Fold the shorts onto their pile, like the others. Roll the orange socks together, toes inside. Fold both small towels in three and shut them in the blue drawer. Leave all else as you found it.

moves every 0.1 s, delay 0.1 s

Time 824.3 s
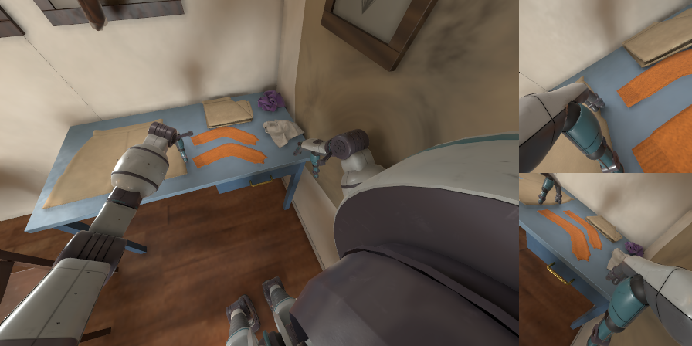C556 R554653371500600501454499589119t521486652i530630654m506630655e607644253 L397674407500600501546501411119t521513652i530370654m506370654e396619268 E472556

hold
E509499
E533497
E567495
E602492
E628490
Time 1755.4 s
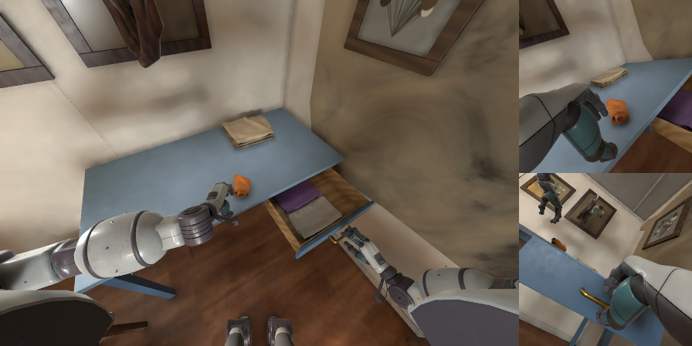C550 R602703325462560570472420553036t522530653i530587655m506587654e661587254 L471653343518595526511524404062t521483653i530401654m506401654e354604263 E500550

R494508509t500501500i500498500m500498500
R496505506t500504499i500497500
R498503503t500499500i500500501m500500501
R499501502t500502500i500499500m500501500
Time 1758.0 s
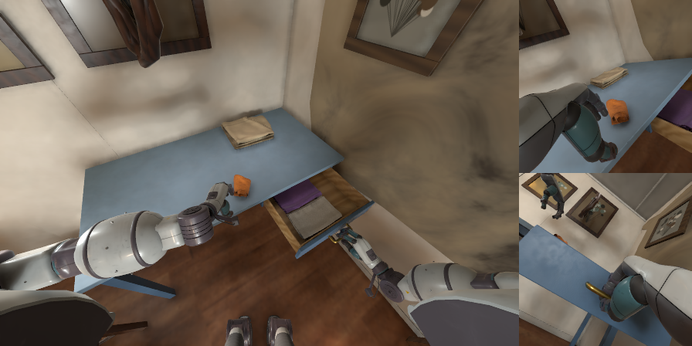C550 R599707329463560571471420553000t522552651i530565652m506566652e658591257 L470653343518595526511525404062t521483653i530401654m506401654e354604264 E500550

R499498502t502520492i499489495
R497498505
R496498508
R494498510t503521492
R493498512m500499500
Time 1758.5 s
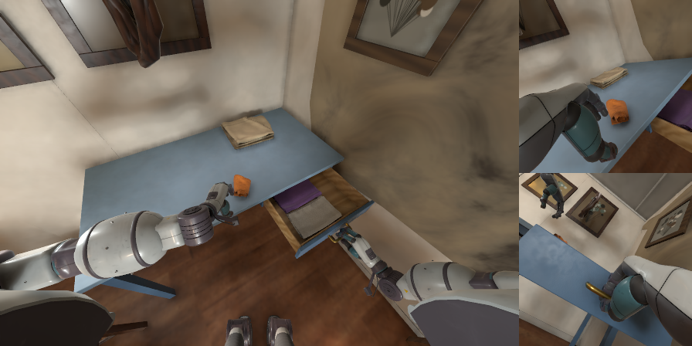C550 R598707330463560571471420553000t522551651i530564652m506563651e658591258 L470653343518595526511525404062t521483653i530401654m506401654e354604264 E500550

R492498514
R491498515i499489495
R491498516i499488495
R490498518t503521491
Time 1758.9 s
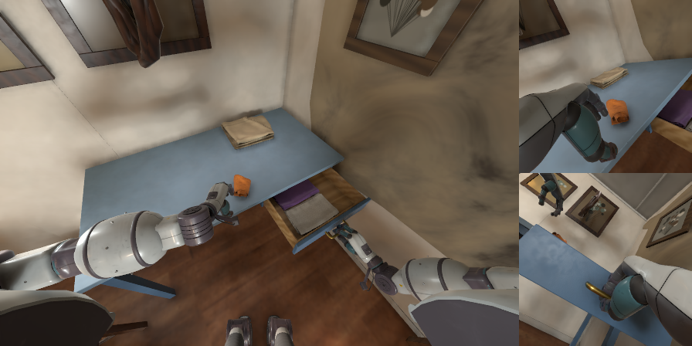C550 R596707334463560571471420553000t522552651i530564652m506563651e656592260 L470653343518595526511525404062t521483653i530401654m506401654e354604264 E500550

R489498519m500499500
R488498521t503522491i500488495
R502500496
R506500489m500498499
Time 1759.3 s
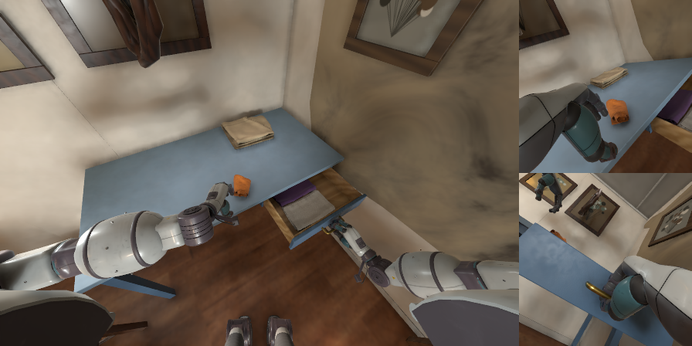C550 R592707342463560571471420553000t521552651i529564652m506563651e655594263 L470653343518595526511525404062t521483653i530401654m506401654e354604264 E500550

Ri499488495
Ri499486494
hold
hold
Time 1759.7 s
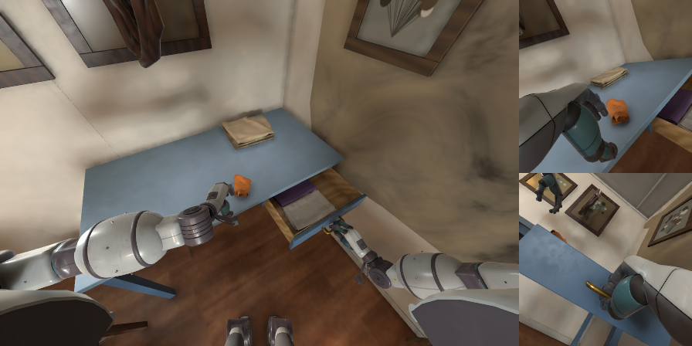C550 R594708340463560571471420553000t521554651i530566653m506564652e655594262 L471653343518595526511524404062t521483653i530401654m506401654e354604264 E500550

R500496501501500500500
R499496503
R497496506
R495496509t504521491
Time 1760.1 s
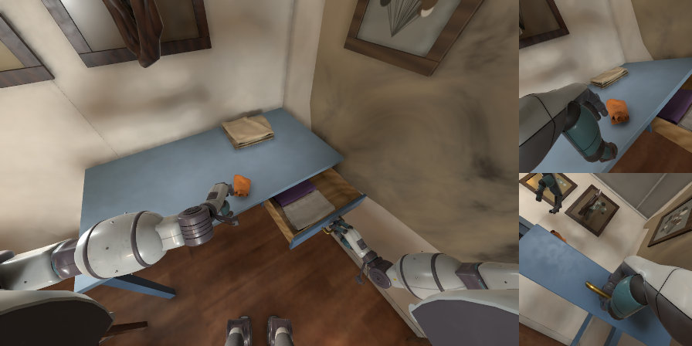C550 R593708340463560571471420553000t521553651i530565653m506563651e655594261 L471653343518595526511524404062t521483653i530401654m506401654e354604263 E500550

R494497512
R492497514
R491497515
R491497516
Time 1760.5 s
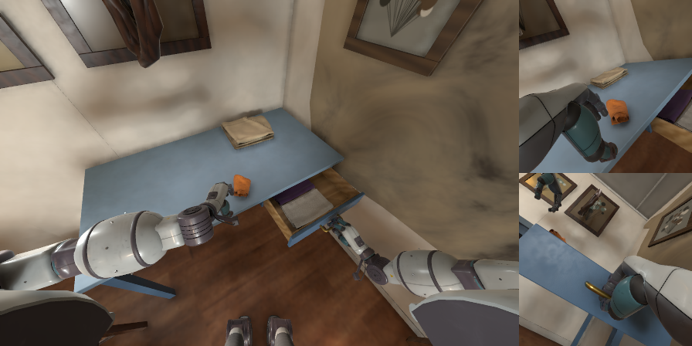C550 R591707343462559571472420552000t521552651i530564653m506562651e654595263 L470653343518595526511525404062t521483653i530401654m506401654e354604264 E500550

R490497517
R490497519
R489497520
R488497521
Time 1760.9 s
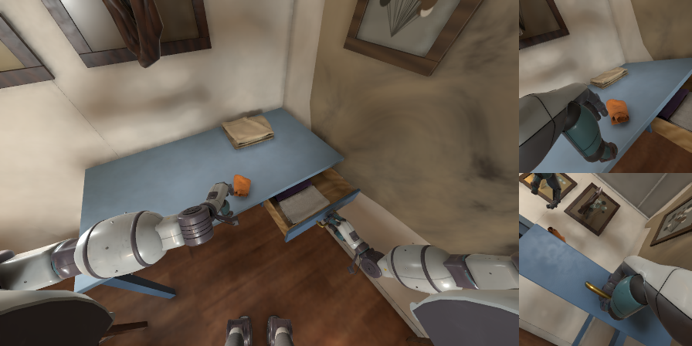C550 R588707349462559571472420552000t521552651i530564653m506562651e652596266 L470653343518595526511525404062t521483653i530401654m506401654e354604264 E500550

R488497522
R488497522
R487497523
R487497523
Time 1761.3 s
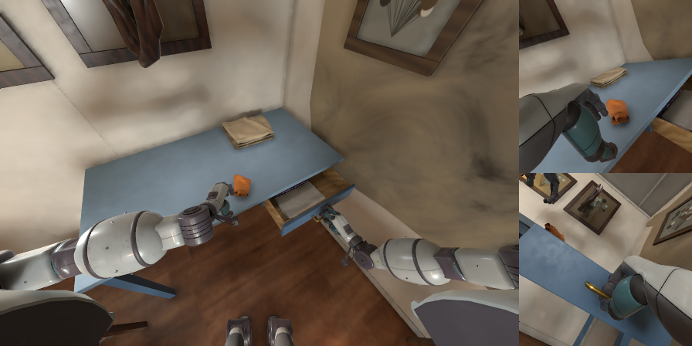C550 R584707357462559571472420552000t521552651i530564653m506562651e650598269 L470653343518595526511525404062t521483653i530401654m506401654e354604264 E500550

R487497523
R487497523
R487497524
R487497524
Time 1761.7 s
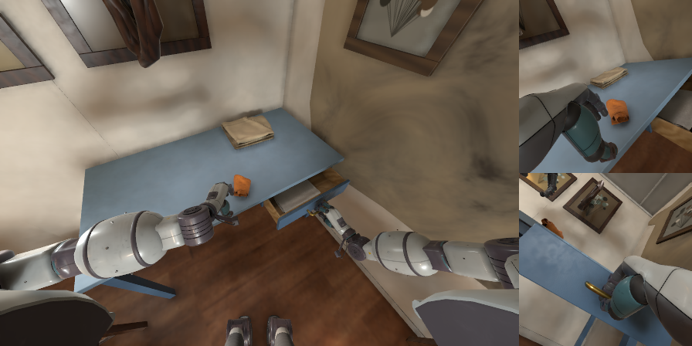C550 R579707365462559571472419552000t521552651i530564653m506562651e646601273 L470653343518595526511525404062t521483653i530401654m506401654e354604264 E500550

R487497523
R487496522
R488496521
R503500493500500500500
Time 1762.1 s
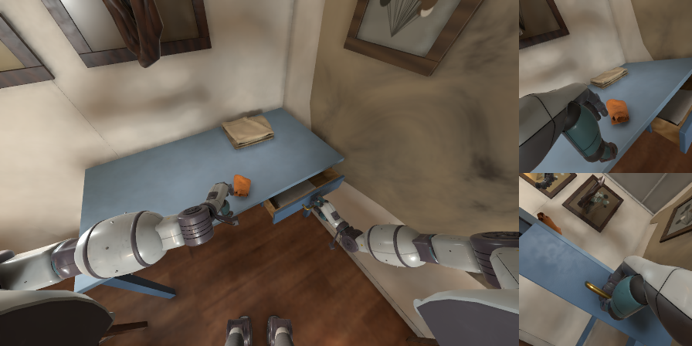C550 R574707374462559571472420552000t521552651i530564653m506562651e643603277 L470653343518595526511524404062t521483653i530401654m506401654e354604263 E500550

hold
R508500486
Rt504521491i499486494m501497499
Rt503520491i499487495
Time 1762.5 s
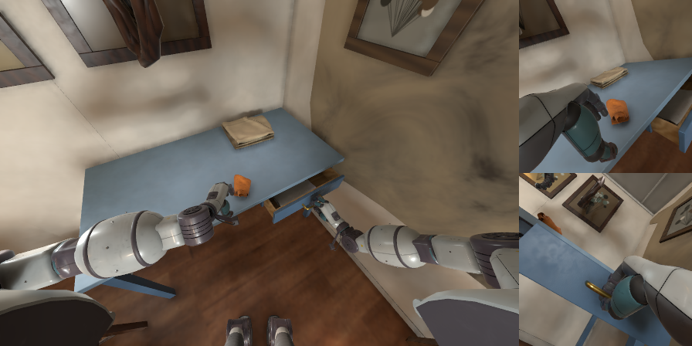C550 R575708373462559571472419552000t521554651i530565653m506563651e643603276 L471653343518595526511524404062t521483653i530401654m506401654e354604264 E500550

R500500500i499487494 L500496502501500500500
Ri499486494
Rt504521491 L500497500
hold
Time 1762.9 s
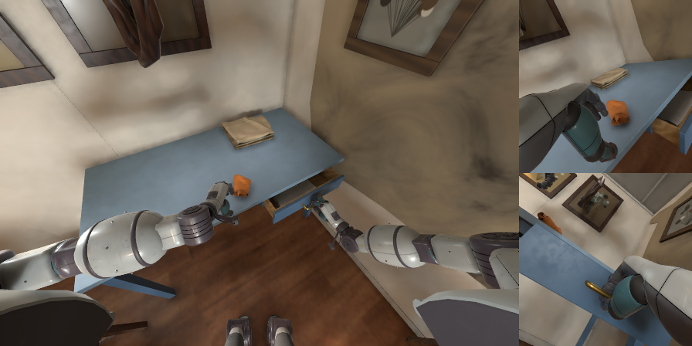C550 R575708373462559571472419552000t521554651i530565653m506563652e643603276 L471652343518595527511525404062t521483653i530401654m506401654e354604264 E500550

hold
Rt503517493i499488495
Rt501506498i500496499m500499500
Rt500498500i501501500m500501500
Rt499498499i501502500
Rt499498499i500502500m500502500
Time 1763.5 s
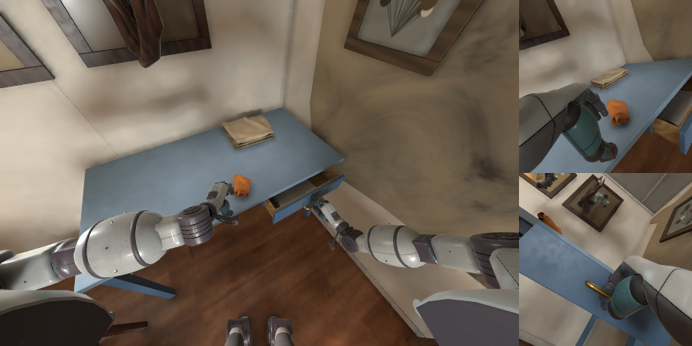C550 R575708373462559571472420552000t521553651i530566654m506563652e643603277 L471652343518595527511525404062t521483653i530401654m506401654e354604264 E500550

Rt499498500i500502500
Rt499497500i500503500m500503500
Rt500493501i500506500m500508500
Rt501491502i500506501m500510502
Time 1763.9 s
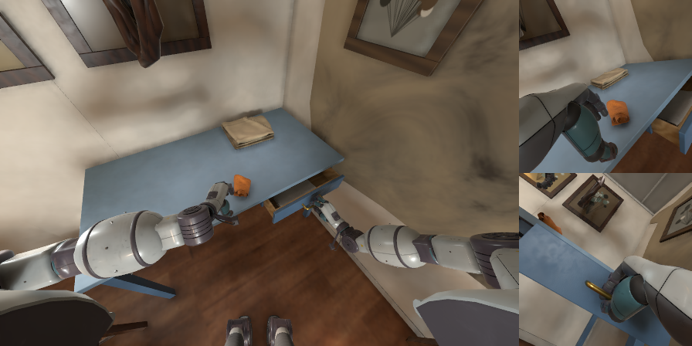C550 R575708373462559571472420552000t520550651i531570654m506566652e643603276 L471652343518595527511525404062t521483653i530401654m506401654e354604264 E500550

Rt501492502i499505501
hold
R499497503
R498495505501500500500i500501500
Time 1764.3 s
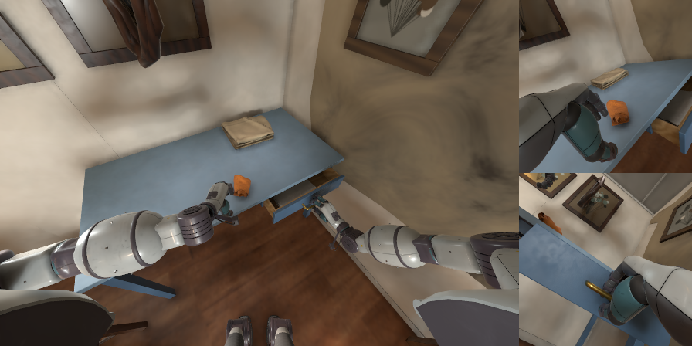C550 R575708373462559571472420552014t521541653i530575655m506575654e643603276 L471652343518595527511525404062t521483653i530401654m506401654e354604264 E500550

R496495508t501499500
R495497510m499502501
R494498513
R493499514m499505502
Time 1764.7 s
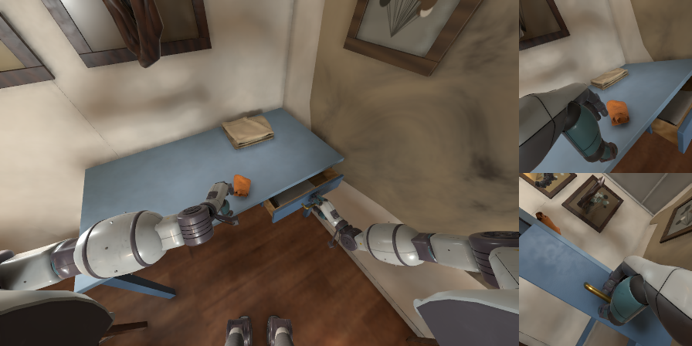C550 R574706375462559572472419551013t521540653i530575654m506572653e643603277 L471652343518595527511525404062t521483653i530401654m506401654e354604264 E500550

R492499514m499506502
R492499515i500502501m499507503
R493499515
R493499515m500507503
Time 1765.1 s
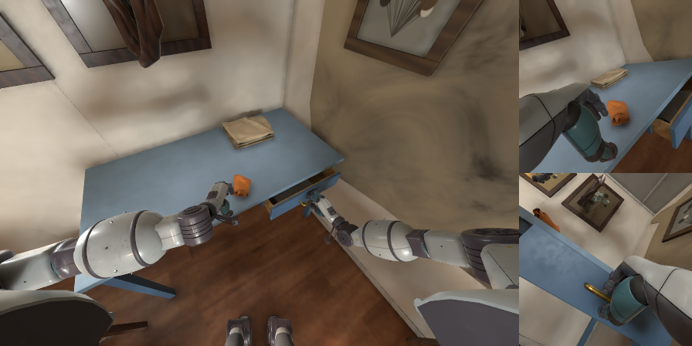C550 R571706380462559572472419551014t521540653i530576655m505574654e641604280 L471652343518595527511525404062t521483653i530401654m506401654e354604264 E500550

R492499514m500507502
R492499514i500501500
R493499513
R494499512
